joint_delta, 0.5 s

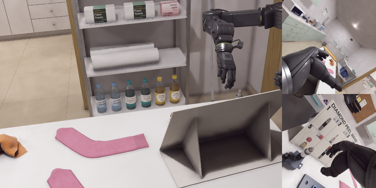R joints 79 46 -74 116 80 -56 -5, 487 -49 993, 20 6 -98, 31 94 12, 38, tips 13 14 104, 20 65 105, 5 65 105, -8 34 56, -18 33 50. L joints 24 37 14 127 66 -62 89, 510 233 1182, 38 -92 0, -92 -38 5, 81, tips 13 10 103, 18 -89 104, 3 -89 105, -11 -90 102, -24 -88 86. Torso joints 680. Camera 1203 842 1613, -33 -80 -50, -91 41 -6

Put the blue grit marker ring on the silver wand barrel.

R389541481409408689351501t500500500i500500500m500500500r500500500l500500500 L501500500500500500501500
